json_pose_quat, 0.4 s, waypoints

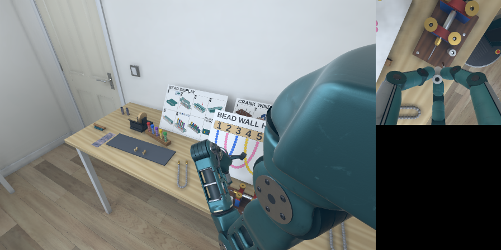R 363 -187 123, -14 -18 -97, -37 92 -12, 12, tips 0 -15 152, 11 6 152, -13 7 152. Base. Camera 39 221 738, 67 -50 -56, -61 -79 -3
{"arm": {"position": [0.363, -0.187, 0.123], "rotation": [0.084, 0.185, -0.976, 0.079], "gripper": 0.012, "thumb": [0.000, -0.015, 0.152], "index": [0.011, 0.006, 0.152], "middle": [-0.013, 0.007, 0.152]}, "base": [0.000, 0.000, 0.000]}

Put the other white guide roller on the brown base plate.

{"arm": {"position": [0.353, -0.177, 0.105], "rotation": [0.077, 0.197, -0.975, 0.070], "gripper": 0.000, "thumb": [0.000, -0.011, 0.150], "index": [0.005, 0.001, 0.148], "middle": [-0.007, 0.002, 0.148]}}
